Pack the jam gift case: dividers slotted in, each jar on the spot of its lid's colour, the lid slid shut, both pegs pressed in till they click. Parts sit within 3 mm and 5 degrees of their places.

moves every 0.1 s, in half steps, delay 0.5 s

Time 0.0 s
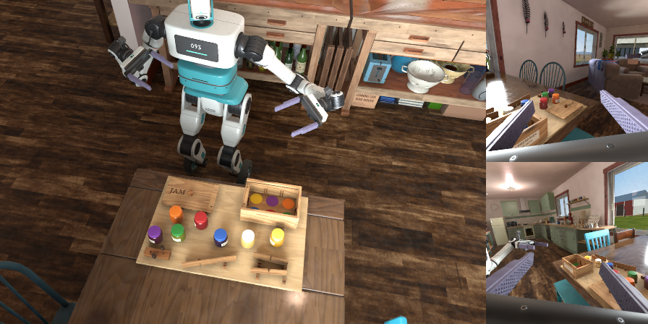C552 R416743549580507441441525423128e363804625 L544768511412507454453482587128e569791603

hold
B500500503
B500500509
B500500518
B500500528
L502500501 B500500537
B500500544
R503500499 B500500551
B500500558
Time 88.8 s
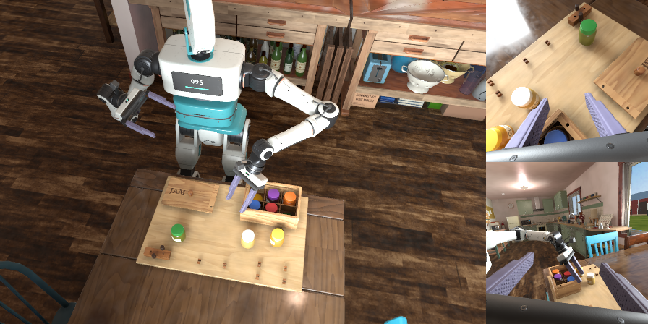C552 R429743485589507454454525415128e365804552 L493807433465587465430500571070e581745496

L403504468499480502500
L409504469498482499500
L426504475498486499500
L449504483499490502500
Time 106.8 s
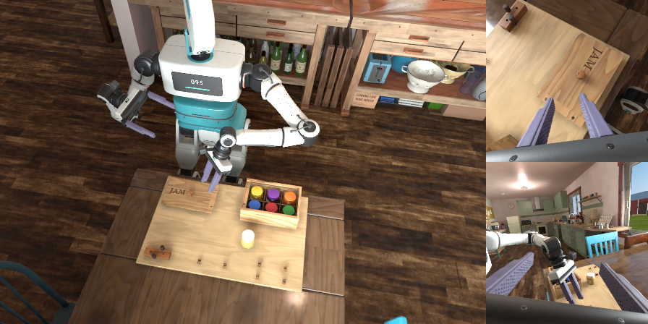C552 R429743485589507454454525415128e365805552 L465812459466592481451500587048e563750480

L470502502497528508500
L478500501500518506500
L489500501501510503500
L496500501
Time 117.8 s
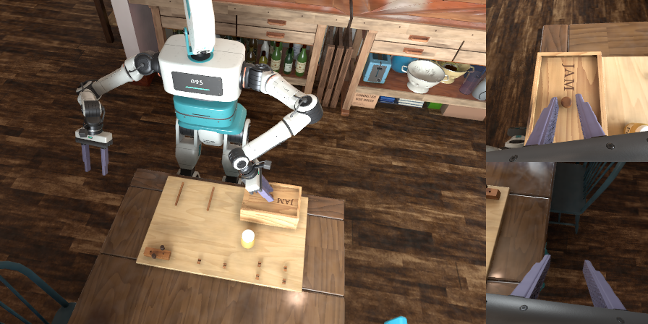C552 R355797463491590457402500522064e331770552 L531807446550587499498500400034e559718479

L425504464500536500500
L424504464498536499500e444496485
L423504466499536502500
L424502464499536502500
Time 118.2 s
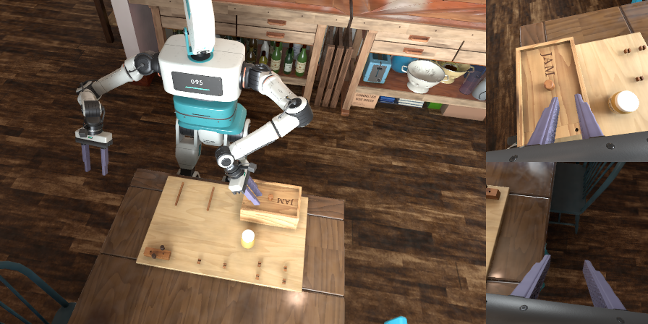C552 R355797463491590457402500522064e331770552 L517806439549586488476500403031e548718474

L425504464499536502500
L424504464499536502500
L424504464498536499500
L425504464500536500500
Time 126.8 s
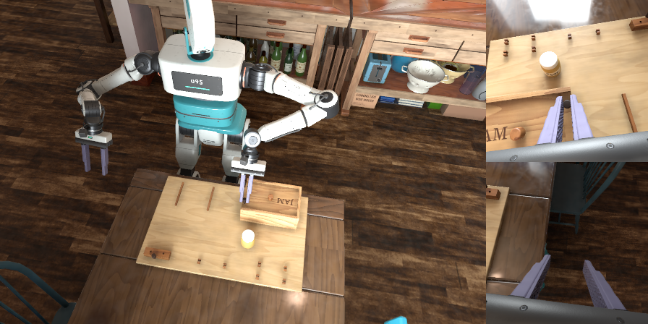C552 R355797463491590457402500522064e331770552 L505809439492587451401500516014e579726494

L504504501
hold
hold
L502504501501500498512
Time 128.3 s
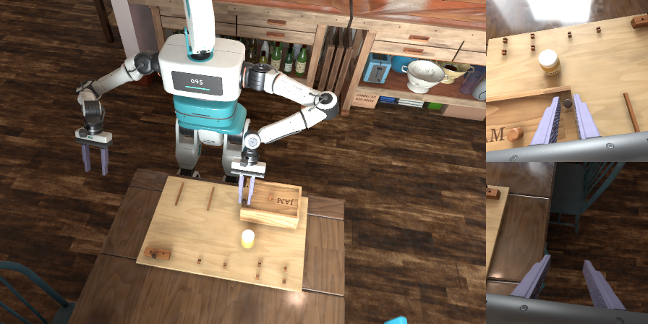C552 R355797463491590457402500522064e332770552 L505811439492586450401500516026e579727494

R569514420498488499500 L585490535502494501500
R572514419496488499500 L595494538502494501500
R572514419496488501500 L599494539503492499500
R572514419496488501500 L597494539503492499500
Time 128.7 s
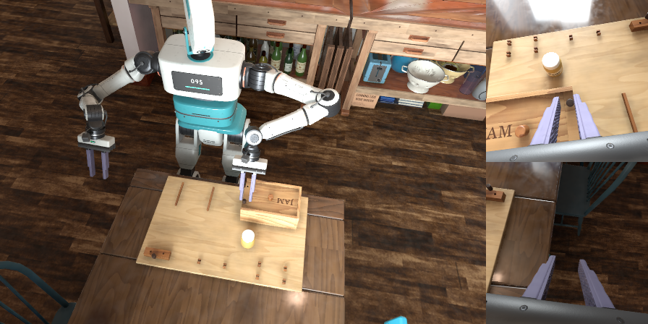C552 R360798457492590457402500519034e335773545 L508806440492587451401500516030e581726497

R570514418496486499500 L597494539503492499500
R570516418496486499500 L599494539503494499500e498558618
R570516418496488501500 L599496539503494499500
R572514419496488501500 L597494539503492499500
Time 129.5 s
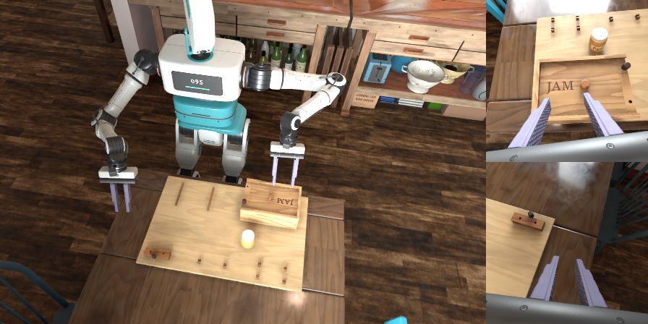C552 R391804421500589453400500499032e358776512 L547801456496588453400499506064e596746547

R556522432496490499500 L599494539503492499500e478510545
R541524455496492499500 L597494539503492499500e482510534
R522524473 L595494538503494499500e485508525
R506516487 L589494536503494499500e490502518
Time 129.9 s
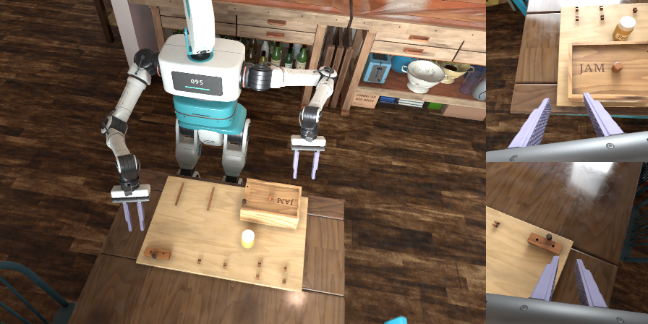C552 R407807403504588452400500490032e373771500 L569800465499589454400499501064e591753566

R501506496 L580494531501492498500e494498513
L559496524e497496508
L539496515e499498502
L518498508502498501500
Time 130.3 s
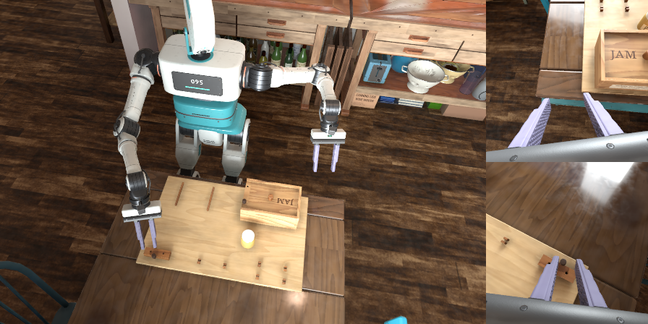C552 R419812389508587452402499482032e388764492 L590798473502589455400499495064e587756577

R500500500 L506500502
hold
hold
R501514498
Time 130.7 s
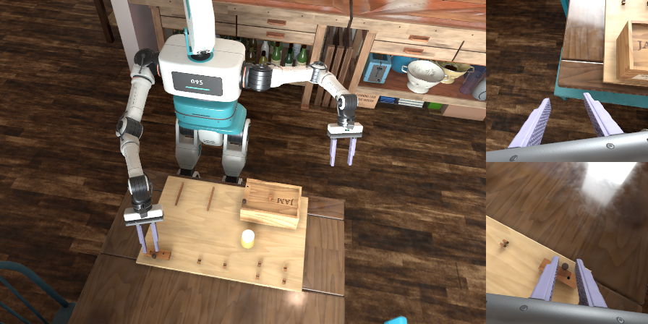C552 R421814388509587451402500482032e390764491 L607797480504590456400500491064e585756580

R501530496
R504544495
R502550494
R501544496
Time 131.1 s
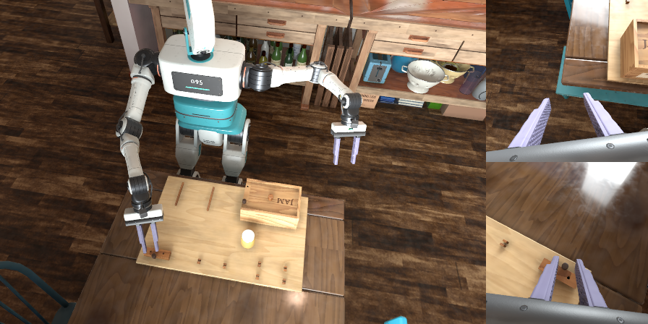C552 R420814388509587451402500482032e390764491 L610797481504590456400499490064e585756580

R503532499
R500516500
hold
hold
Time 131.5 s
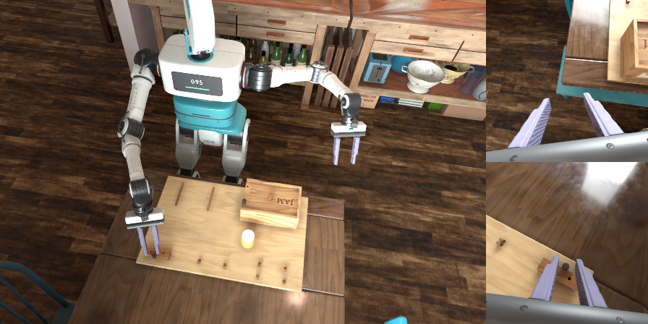C552 R421820387509587451402500482032e392765492 L610797481504590457400500490064e585756580

R498502499500500500468
hold
hold
hold
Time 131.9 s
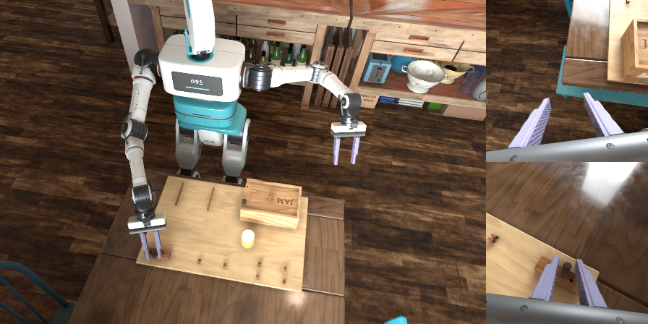C552 R421827386509587451402500482032e394766492 L610797481504590457400500490064e585756580

hold
hold
R500498500
R500486500
R502470501
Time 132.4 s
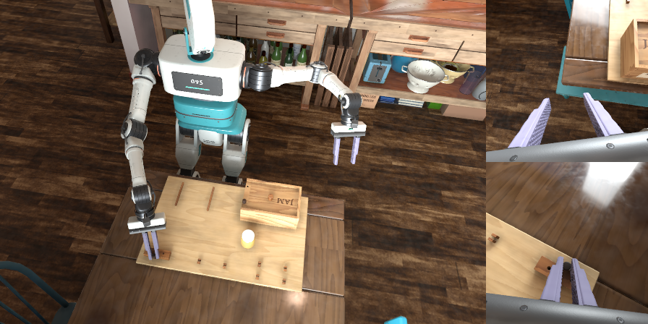C552 R421827386510587451402500481014e394766492 L610797481504590456400500490064e585756580

R505460504500498500500
R512460508500496500500
R532466525500488500500e489516509
R553472543500480500500
R569480557500474500500
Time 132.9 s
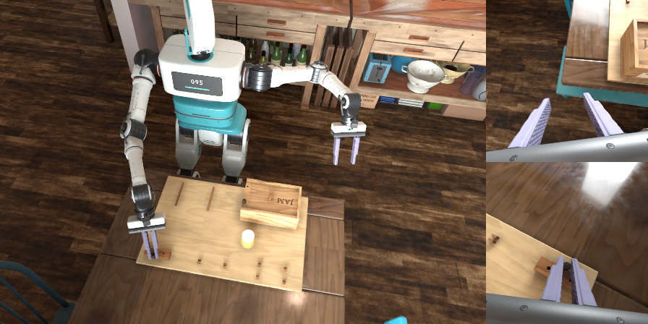C552 R421825386509587451402500482014e393766492 L610797481504590457400500490064e585756580

R578482564503468499500
R581484567503468499500
R583486568501468498500
R585488569501466498500
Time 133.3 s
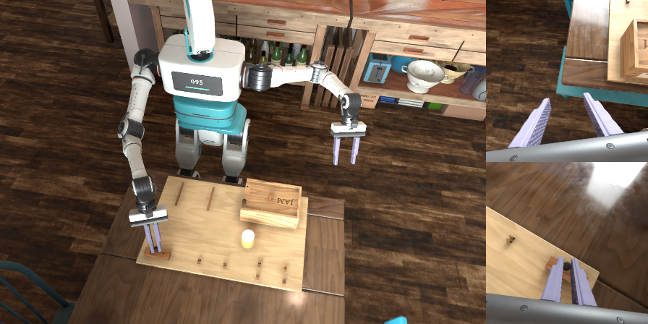C552 R426817391512587451403500475014e391767492 L610797481504590457400500490064e585756580

R583486566502466501500
R583486568502468501500
R583484568501468498500
R581486567501468498500e525508500
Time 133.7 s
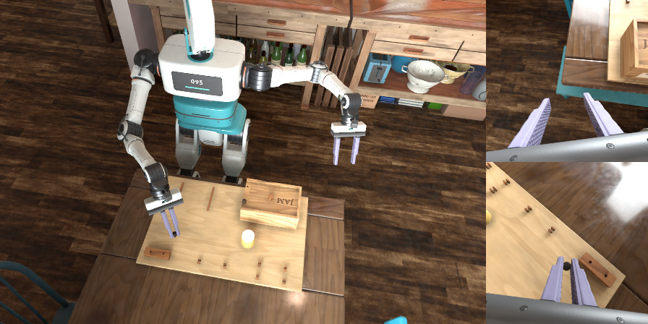C552 R441813403521587455410500457014e388773496 L610797481504590457400500490064e585756580

R581484565502468501500e534504499
R583484568502468501500
R583484568500468500500
R581486567500468500500
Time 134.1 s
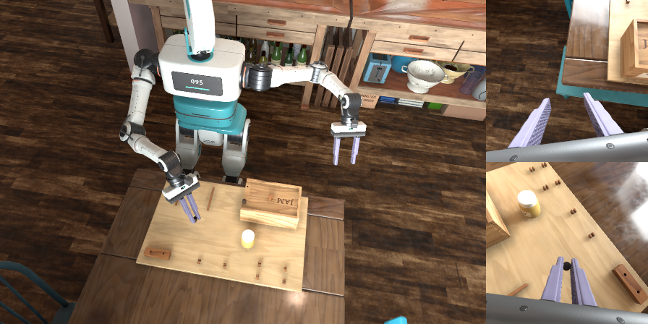C552 R461809420533587462425499433014e390775497 L610797481504590457400500490064e585756580

R581486567501468498500
R581486565501468498500
R580486565500468500500
R574492561500470500500e550494502
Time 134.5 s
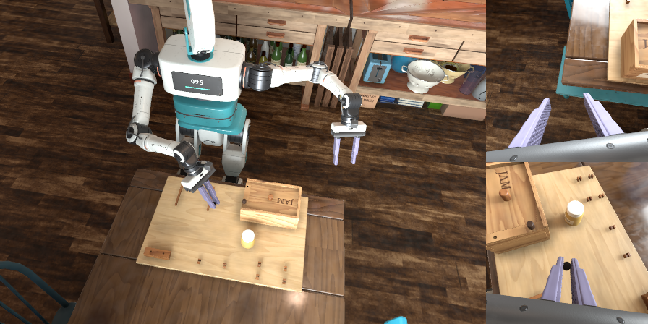C552 R479806435541587472444500417014e396776497 L610797481504590457400500490064e585756580

R566498556501474498500
R546506539501482498500
R527514522500490500500e511496499
R511510510e501494496
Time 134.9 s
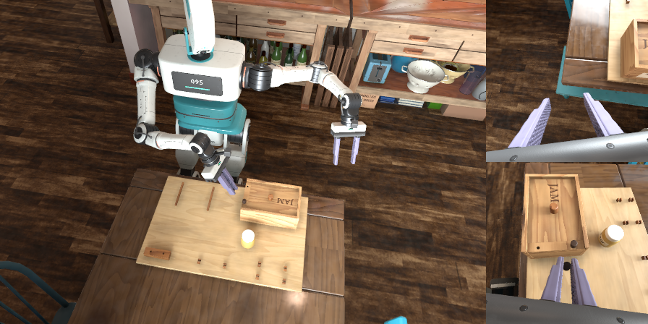C552 R497803450547587483466500406014e404775496 L610797481504590457400500490064e585756580

R503502503500498500500
hold
hold
R501510498
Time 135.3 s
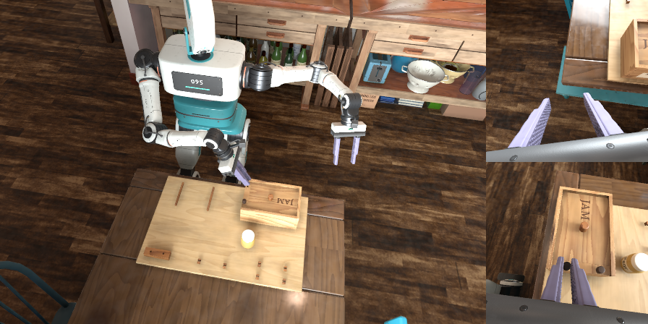C552 R510803460549587491482500402014e413774496 L610797481504590457400500490064e585756580

R500518500
R498520499
R500516500
R500510500
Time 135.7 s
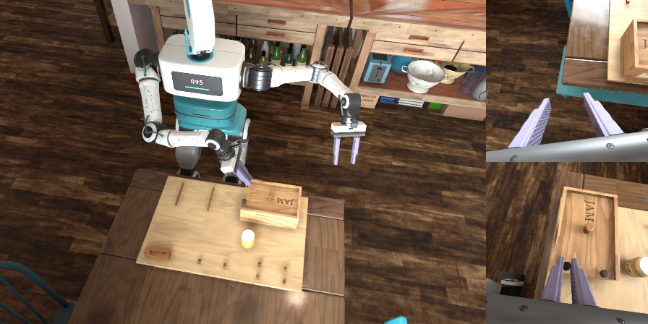C552 R511804461549587492484500401014e414773496 L610797481504590457400500490064e585756580

hold
hold
R500506500
R500512500
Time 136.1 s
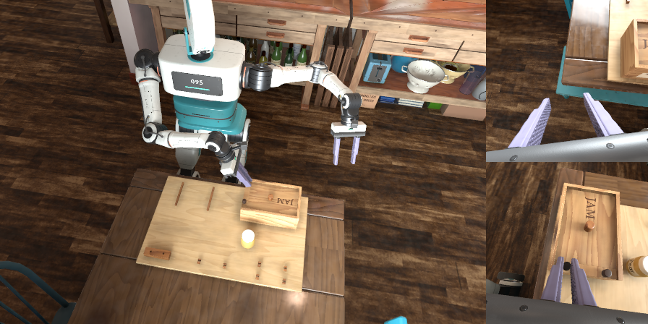C552 R511808461549587491484500401014e413774496 L610797481504590457400500490064e585756580

R500516500
R503516499
hold
R503504499
hold
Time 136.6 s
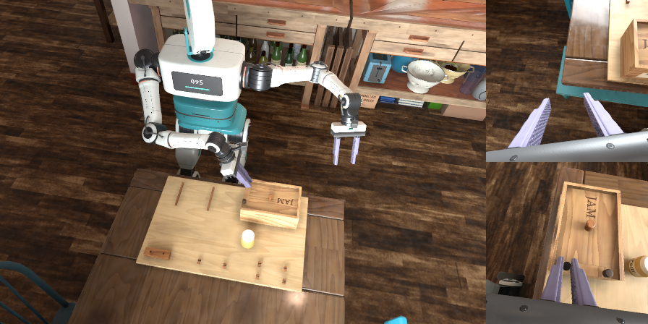C552 R511808461549587491484500401014e413775497 L610797481504590456400500490064e585756580

hold
R503504499501500498512
hold
hold
hold
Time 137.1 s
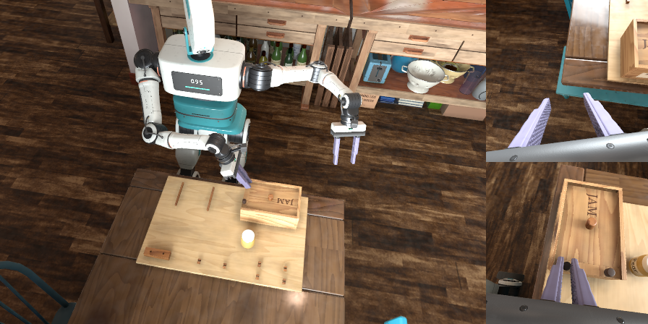C552 R511810461549587492484500401014e413775497 L610797481504590456400500490064e585756580

hold
hold
R498490499 L490500499500504500460
R496474501 L472502495502508501460
R483466501500504500538 L449506489504514499460e504500493
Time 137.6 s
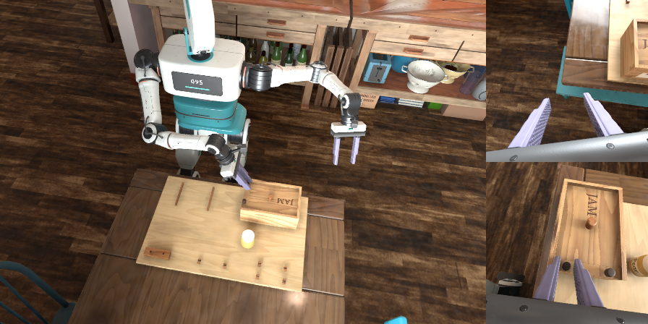C552 R511811461549587492484500401026e413775497 L610797481504590457400500490064e585756580

R460470499499508502500 L423508485506522500500e508500484
R432480500501512503500 L403508480508530501460e513492481
R411488502502516501500 L395506479509532499475e518486472
R396496501502518501500e421528516 L391508478509532499500e521486463
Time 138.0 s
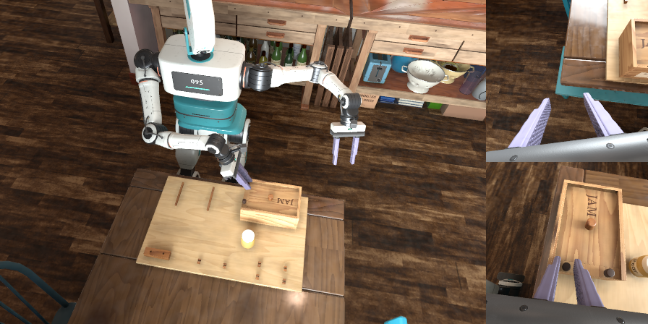C552 R511809461550586492484500401026e413775497 L608797481503590457400499492064e585756580

R392496502501518503500e419524521 L391508478508532501500e524484453
R391496504501518503500e418518523 L391510478509532499500e525480443
R390496501501520503500 L391510478507532498500e526474435
R390498501501520503500 L391508478507534498500e524472422
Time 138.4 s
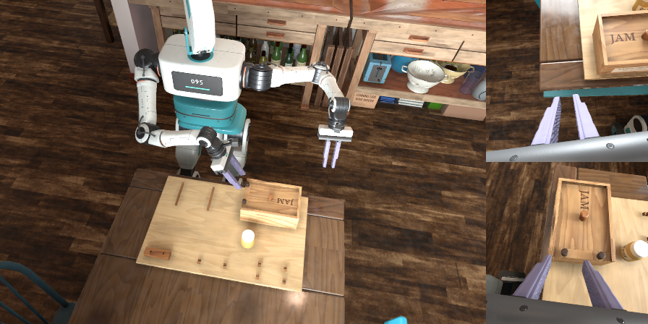C552 R500803461548587488477500403064e406775496 L590799477496592461401500511024e587755577

R390496501502518501500 L393508479507532498500e520468408
R390496501501518503500 L394508477508532496500e516468396
R390496501503520503500 L393508479508532496500
R390496501503520503500 L396506478506532496500
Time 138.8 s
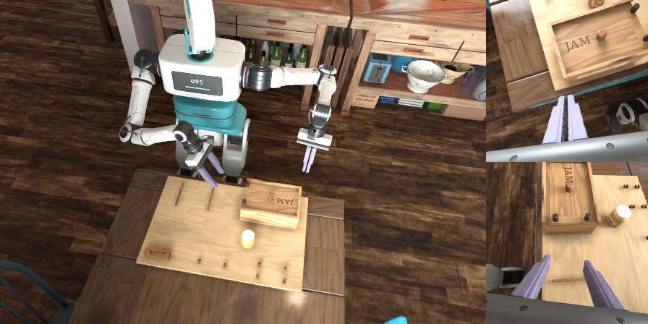C552 R476802461545587481463500407064e388780500 L566801473489595470406500534000e592751566

R389496503501520503500 L395508479506532496500
R390494501501520503500 L398508478505530497500
R392496502502518501500e437490557 L403508480505528497500
R392496502502518501500e442488561 L421506484503524497500
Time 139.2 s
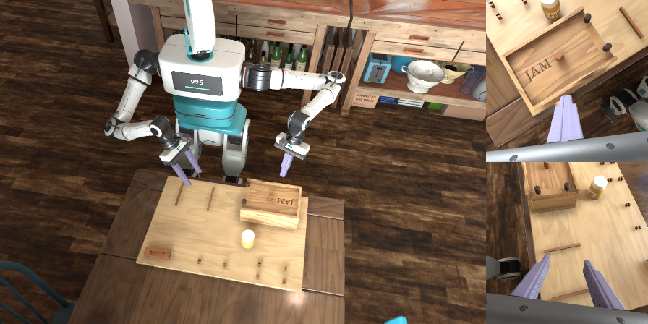C552 R451801462541588475449500414064e370782509 L542802468486597478418500557000e597744546

R390496501501520503500e443482563 L444502490503516497500
R390494501501520503500 L468506494500510500500
R392496502501520503500 L489518496
R390496501501520503500 L498524499
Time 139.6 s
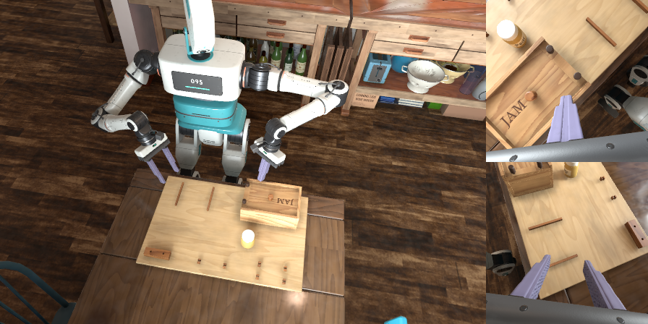C552 R427800462536588470437500423064e353780520 L519804463485598487433500574000e593733518

R390494501502520501500 L500526500500500500500
R390494501502518501500 L500526500
R390498501501518503500 L500532500
R394498500501520503500e479470550 L501528498
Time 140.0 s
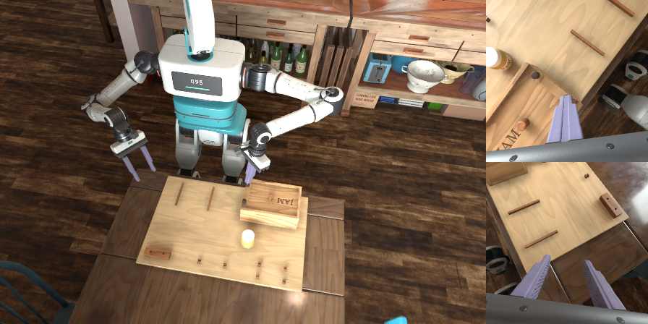C552 R402799462531589466426500433064e340776534 L509806461486598490442500581000e585729502

R401496498502518501500
R417498495502514501500
R442498497501512503500
R467500497
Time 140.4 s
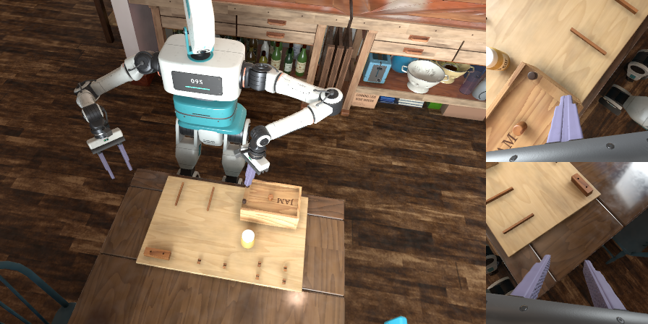C552 R378798463525589463417500444064e331768549 L509810461486598489442501582000e584730501

hold
L498528499
hold
hold
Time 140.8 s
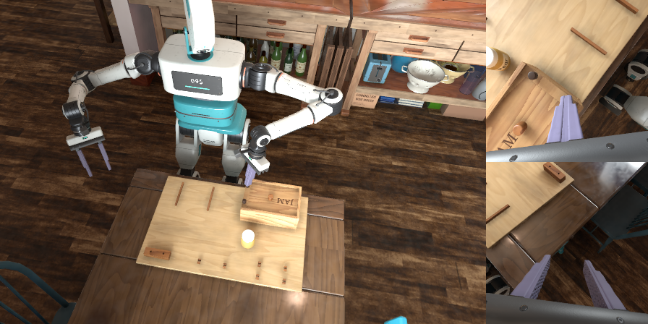C552 R357797463520590461411501455064e327761558 L509810461486598489442501582000e584730501

hold
hold
R500502494
hold
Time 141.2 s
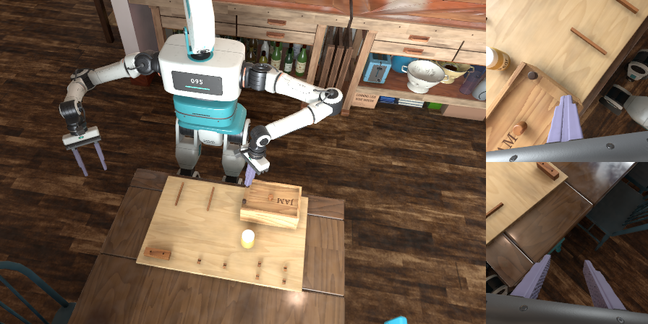C552 R355797463519590460410500457064e327760560 L509810461486598489442501581000e584730501

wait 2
L498512499
L499496497
L498482493
L496470486500502500500
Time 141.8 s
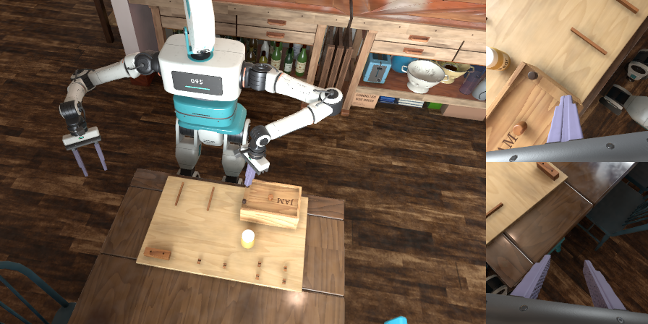C552 R355797463519590460410500457064e327760559 L509810461486598489442501581000e584730501

L495476465503508497500
L492486442504514495500
L489498431504518493500e453480446
L488502429504518493500
L492502442502514494500
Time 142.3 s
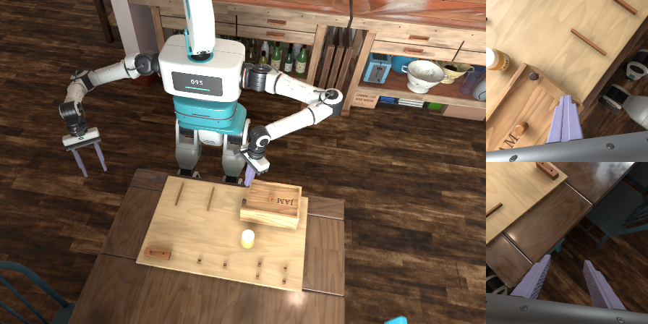C552 R355797463519590460410500457064e327760559 L508808460486599490442500582000e584730501

L496506463501510496500
L498514482
L499524496
L500526500
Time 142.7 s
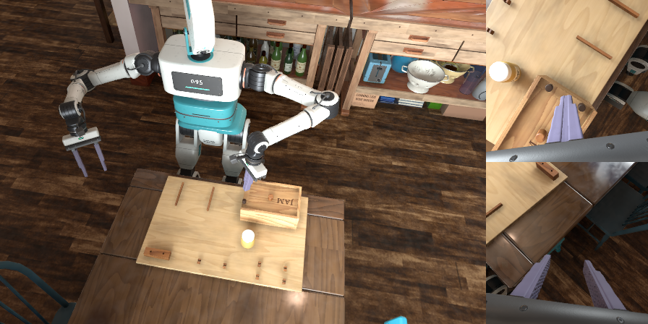C552 R355797463519590460410500457064e327760559 L507805450489599494450499587000e577726493

L500524500
L499528502
L499534502
L499528502
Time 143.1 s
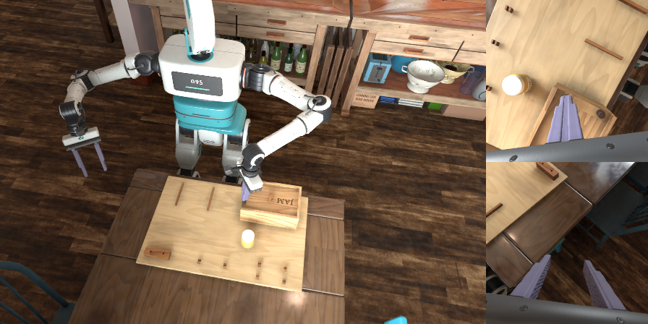C552 R355797463519590460410500457064e327760559 L505806440492600497457499590000e571726486

hold
hold
L501510503
L507494504502498501540
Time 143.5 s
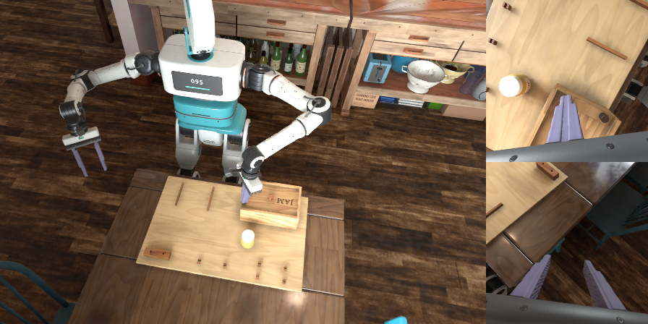C552 R355797463519590460410500457064e327760559 L505810440492600496457500590000e571727486

L523476512499492502540
L544460519496484505540
L567460527496478507540
L582464532496472507540
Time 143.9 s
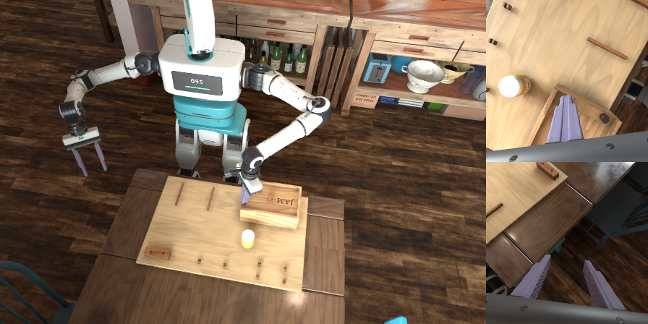C552 R355797463519590460410500457064e327760559 L505810440492600496457500590000e571728486

L587464536496470507540
L585466535496472505500
L580470533496474505500
L571472528496476505500
